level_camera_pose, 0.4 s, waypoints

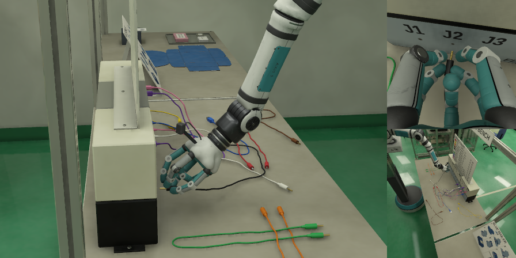R -50 648 1332, -71 67 -21, 36 60 71, 19, tips 0 -24 146, 23 -8 147, 3 6 141, 13 -17 93, -14 -7 146. Base. Camera 716, 0 35 94, 100 0 0
R487662583429567479536560571019t500500500i500500500m500500500r500500500l500500500 B500500500

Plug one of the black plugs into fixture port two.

R486662583429567478534560572019m490492491l513508492
